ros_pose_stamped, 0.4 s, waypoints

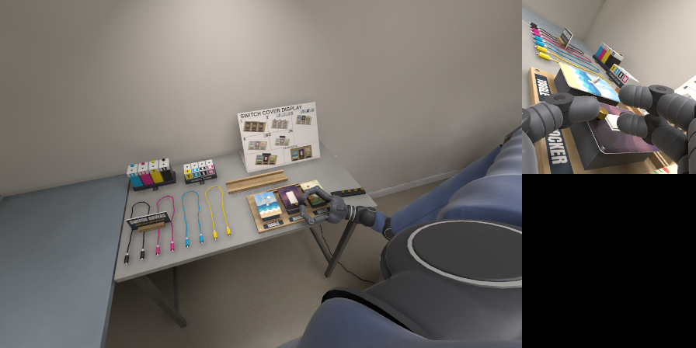R 524 -492 946, 72 69 3, 59 -64 49, 16, tips 0 -20 159, 15 18 160, -15 19 160. Base. Head -32 43. Camera 123 -55 1643, 62 -38 -69, -53 -85 0
pose: {position: {x: 0.5240, y: -0.4921, z: 0.9458}, orientation: {x: -0.559, y: -0.415, z: -0.712, w: 0.088}}
gripper: {position: 0.0164}
thumb: {thumb_x: 0.0000, thumb_y: -0.0202, thumb_z: 0.1587}
index: {index_x: 0.0152, index_y: 0.0182, index_z: 0.1601}
middle: {middle_x: -0.0152, middle_y: 0.0190, middle_z: 0.1598}
base: {forward: 0.0000, left: 0.0000, turn_left: 0.000}
head: {pan: -0.557, tilt: 0.750}

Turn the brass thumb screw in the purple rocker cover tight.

pose: {position: {x: 0.5234, y: -0.4939, z: 1.0082}, orientation: {x: -0.553, y: -0.430, z: -0.710, w: 0.073}}
gripper: {position: 0.0167}
thumb: {thumb_x: 0.0000, thumb_y: -0.0208, thumb_z: 0.1587}
index: {index_x: 0.0152, index_y: 0.0184, index_z: 0.1600}
middle: {middle_x: -0.0152, middle_y: 0.0196, middle_z: 0.1597}
